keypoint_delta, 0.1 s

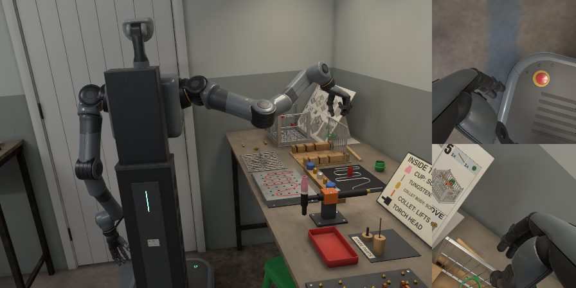R 520 415 1532, 0 100 1, 99 0 11, 30, tips 17 23 124, 26 70 125, 6 70 124, -13 40 67. L -509 1041 1454, 64 65 -40, 47 -75 -47, 96, tips 17 13 122, 29 -106 123, 6 -107 125, -18 -107 121. Base. Camera 1440, -2 32 95, 100 7 0

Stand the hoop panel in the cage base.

R499505501505501500496501499t500501500i500498500m500499500r500500500 L500500500m500500500 B500500500
